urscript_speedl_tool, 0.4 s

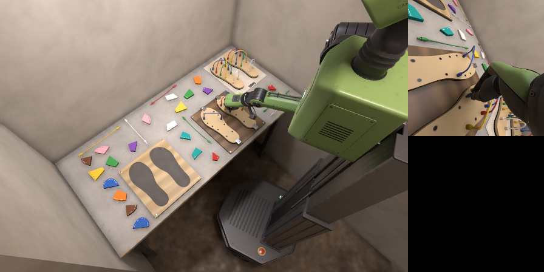R 142 1045 751, 1 95 30, -96 -8 26, 0, tips 13 40 125, 16 53 126, 7 44 66, -10 42 59. Base. Camera 1105, 1 87 49, 100 -1 0

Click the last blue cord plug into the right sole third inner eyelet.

speedl(in_tool([-0.005, -0.001, 0.001, 0.15, 0.29, 0.46]), a=5)
rq_move(255)
set_thumb([0.000, 0.000, 0.000])
set_index([0.000, 0.000, 0.000])
set_middle([0.000, 0.000, 0.000])
set_ring([0.000, 0.000, 0.000])
set_base([0.000, 0.000, 0.000])
